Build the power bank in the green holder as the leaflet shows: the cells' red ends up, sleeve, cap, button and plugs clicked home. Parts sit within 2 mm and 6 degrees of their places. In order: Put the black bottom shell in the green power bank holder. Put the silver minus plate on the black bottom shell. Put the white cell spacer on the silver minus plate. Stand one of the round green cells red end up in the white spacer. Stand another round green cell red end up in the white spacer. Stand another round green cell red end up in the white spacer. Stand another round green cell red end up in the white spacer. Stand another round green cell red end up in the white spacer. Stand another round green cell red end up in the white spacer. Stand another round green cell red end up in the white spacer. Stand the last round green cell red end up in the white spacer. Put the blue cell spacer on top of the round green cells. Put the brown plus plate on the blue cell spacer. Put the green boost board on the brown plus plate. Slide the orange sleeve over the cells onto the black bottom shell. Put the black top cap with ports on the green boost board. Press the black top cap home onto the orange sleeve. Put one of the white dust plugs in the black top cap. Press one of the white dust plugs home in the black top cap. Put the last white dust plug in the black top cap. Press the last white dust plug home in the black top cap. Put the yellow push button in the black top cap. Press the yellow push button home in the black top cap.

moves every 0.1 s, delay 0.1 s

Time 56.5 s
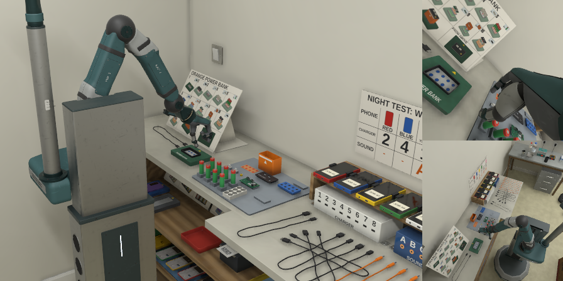C523 R491711765511599503580489559029t516516625i515576625m506544574e425589713

B437500500
B442500499
B449500499
B459500500
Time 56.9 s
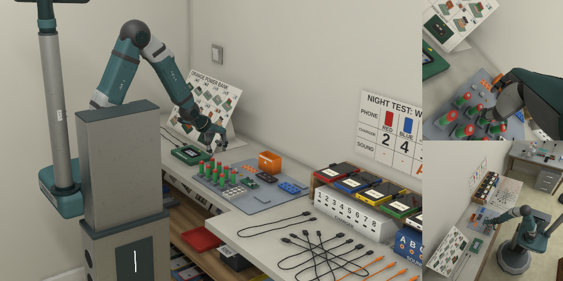C523 R506711742511599503580489559029t516516625i515577625m506544574e440589690

B470500500
B483500500
hold
hold
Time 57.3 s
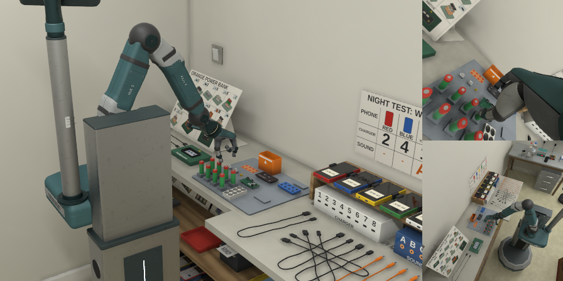C523 R515711728511599504580489559029t516516625i515577625m506544574e447589679

hold
hold
R501500486502504498500
R501501473505508496500
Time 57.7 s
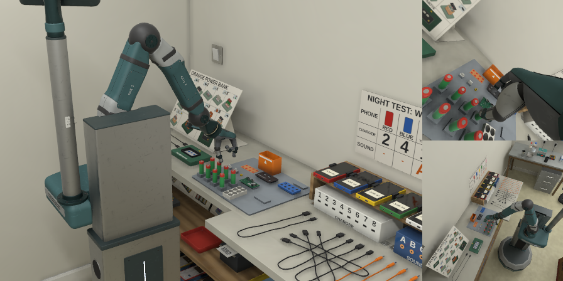C523 R515711728511599503580489559029t516516625i515577625m506544574e447589679

R502502460506511494500
R503505454507513493500
R502517464505510495500
R501528479503506497500
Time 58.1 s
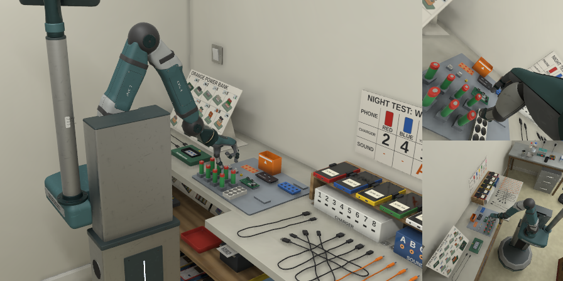C523 R516712714520597510586478545029t516516625i515577625m506544574e448588675

R502530490
R501525495
R500514498
R500505499500500500500
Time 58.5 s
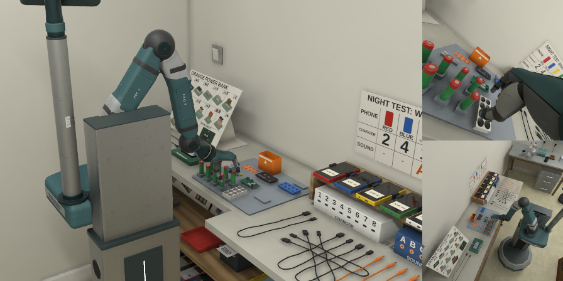C523 R516724708523597511588474539029t516516625i515577625m506544574e460595678

hold
R500500500
R500501500
R500507501
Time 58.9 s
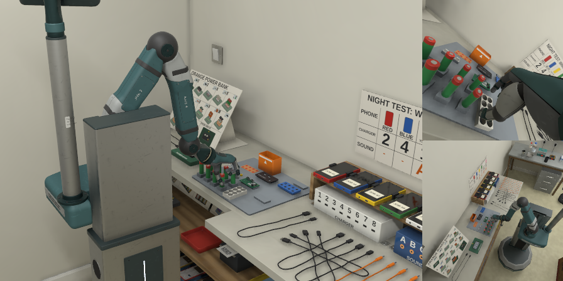C523 R517725708523597511588474539029t516516625i515577625m506544574e461596679

R500512501
R501512501
R500509500499499500500
R500507500
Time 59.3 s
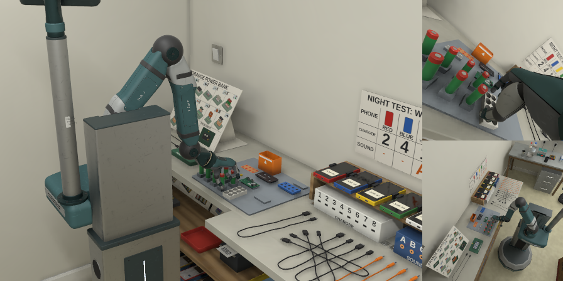C523 R517729708523597511588474540029t516516625i515577625m506544574e465599681

R500507500500500500500
R500507500
R500507500
hold
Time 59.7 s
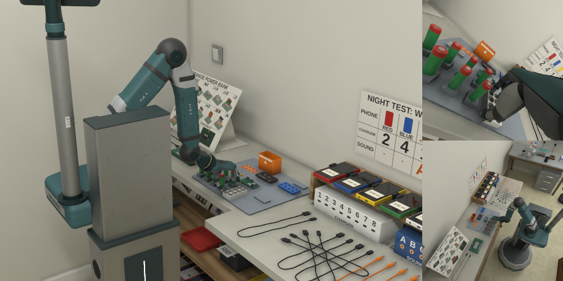C523 R517732708523597510588475540029t516516625i515577625m506544574e468601682

hold
hold
R502500495500501500500
R504500490500503500500
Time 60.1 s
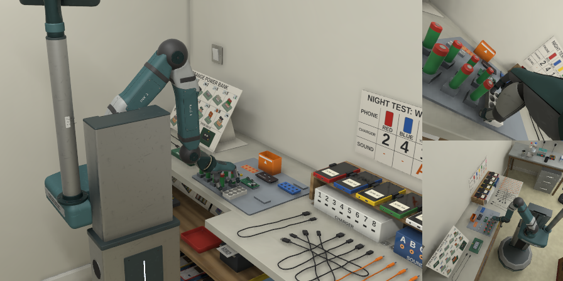C523 R517733708523597510588474540029t516516625i515577625m506544574e468602682

R506500487500504500500
R506500486500504500500
R507500487500504500500
R508500487500504500500
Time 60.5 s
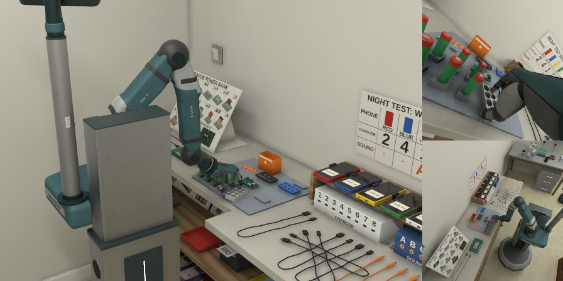C523 R519733703524597509590474535029t516516625i515577625m506544574e470602680

R509500487500503500500
R509500488500503499500
R510500489500503499500
R511500490500503500500
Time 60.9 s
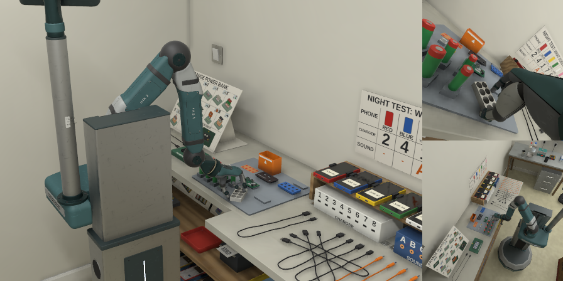C523 R523733698525597508592474530029t516516625i515577625m506544574e471602677

R510499491500503500500
R507496493500502500500
R503488496
R500480498
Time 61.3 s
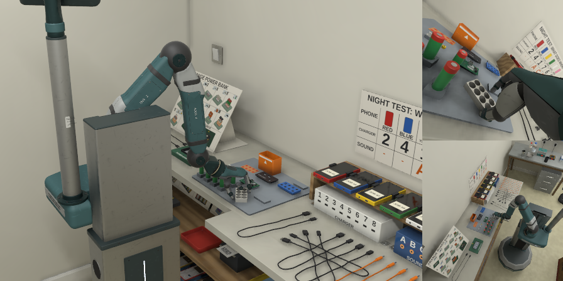C523 R527732695525597507593474527029t516516625i515577625m506544574e472602675

R498475499
R498476500
R499486500
R500495500
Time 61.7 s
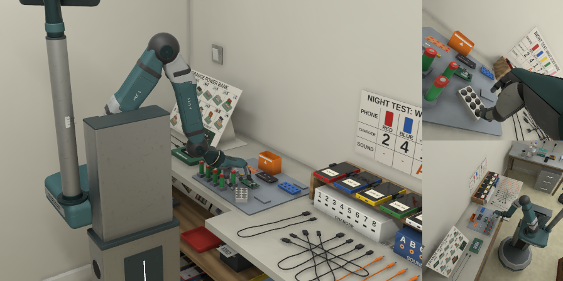C523 R526722694525597507593474527029t516516625i515577625m506544574e463595672

hold
hold
R501502501502502503500t500499500
R502503502505505505500
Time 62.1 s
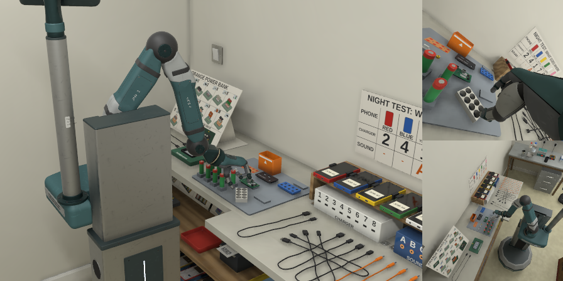C523 R526722695525597507593474526029t516516625i515577625m506544574e461594672

R503503504507507507500
R502504505508509509500
R502505505508510510500
R503505505508510510500
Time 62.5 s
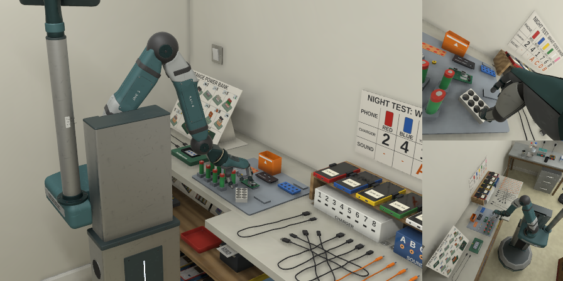C523 R527724697514598516598484513030t515516625i515577625m506544574e462595672

R503505505508510510500
R503505504507510509500
R502509503505507507500
R501512502503505504500
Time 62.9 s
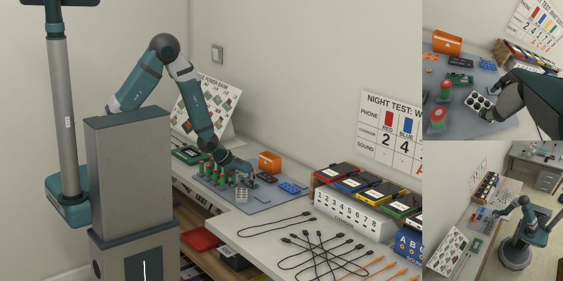C523 R527726699504597524600496499030t515516625i515577625m506544574e463596673

R501509501
hold
R499500500500500500500
hold
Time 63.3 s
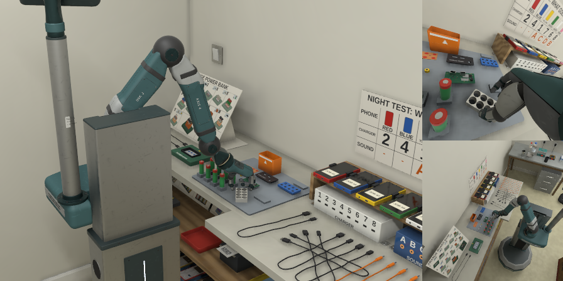C523 R528729699502596527600499495030t515516625i515577625m506544574e466598674

R500501500
R500506500500500501500
R499512500
R499513500
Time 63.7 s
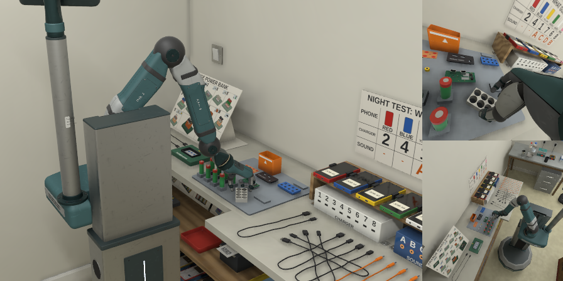C523 R527731699501596527600500495030t515516625i515577625m506544574e467598674

R500511500
hold
R500502500
hold
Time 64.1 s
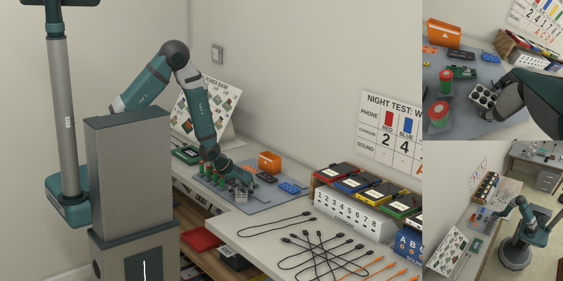C523 R527735699501596527600500495030t515516625i515577625m506544574e470601675

hold
Rt500506500i500495500
hold
Ri500495500
Rt500502500i500498500
Rt500506499i501493499m500500498
Rt500512498i501489498m500500497
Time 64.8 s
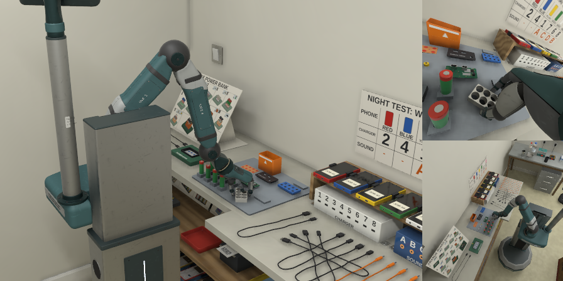C523 R527735700501596527600500495025t515519625i515575626m506543574e470601675

Rt500513497i501487497m500500497
Rt501514497i501486497m500500497
Rm500500497
Rm500500497
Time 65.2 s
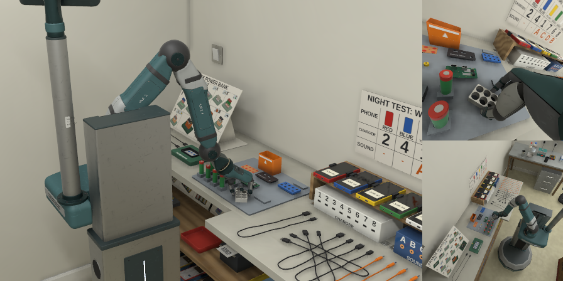C523 R527735700501596527600500495023t515520624i515573625m506544570e470601675

Rm500500497
R500498500
R500489501m500500497
R499478503500499500500
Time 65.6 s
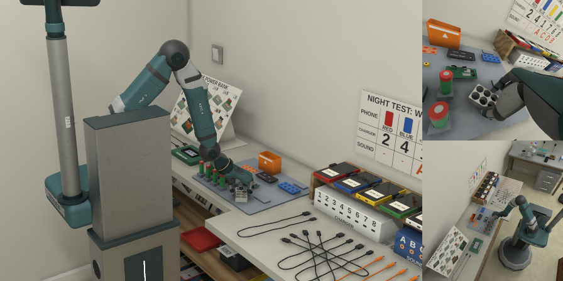C523 R527734700501596527600500495023t515520624i515573625m506544567e470601675

R497465508500498500500m500500497
R496456514500496500500
R495455522500494500500
R494461530500493501500m500501499
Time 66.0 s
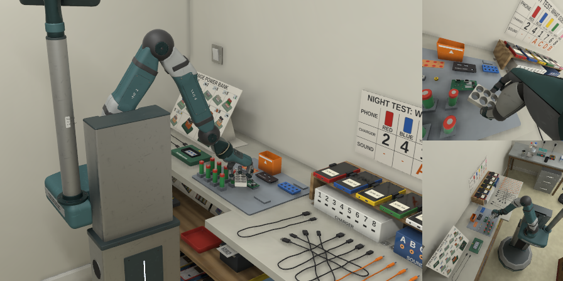C523 R526718704500596527600500499023t515521624i515573625m506544564e458593673

R492478541500491501500
R489496548500489500500
R490506543500490500500
R492510532500493500500
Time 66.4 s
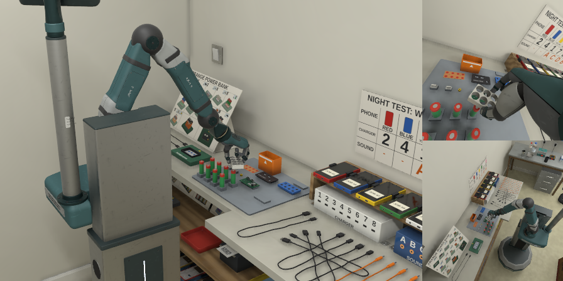C523 R523711721496596526599500513023t515521624i515573625m506545563e450589675

R495507519501496500500
hold
hold
hold
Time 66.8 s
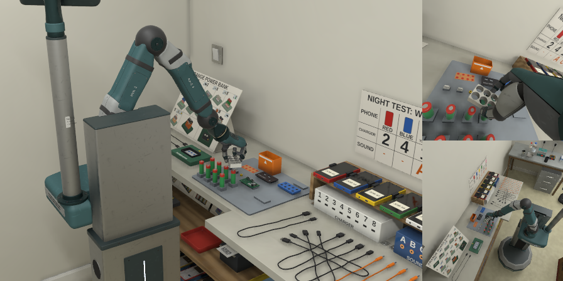C523 R521713727495596526598500518023t515521624i515573625m506545563e452591679

B501500500
B510500500
B525500500
B538500500
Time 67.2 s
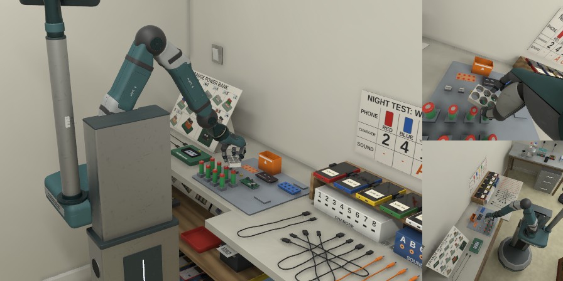C523 R520713729495596527598501518023t515521624i515573625m506545563e451591680

B543500500
B538500500
B524500500
hold
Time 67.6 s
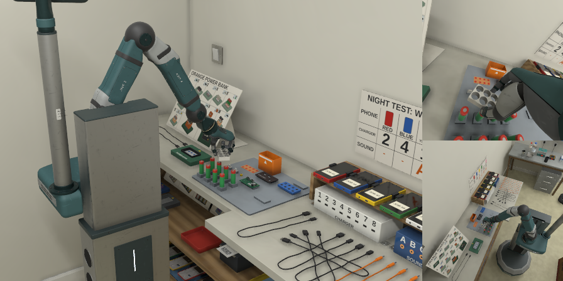C523 R510713744495596526598500518023t515521624i515573625m506545563e442591694

hold
hold
hold
hold
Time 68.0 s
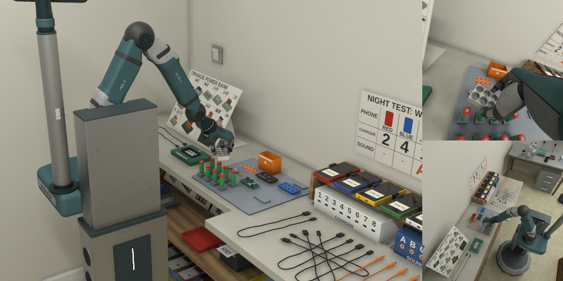C523 R510713744495596527598500518023t515521624i515573625m506545563e441591696

hold
R492500512500497500500
R483501527500493500500
R476501537500490500500
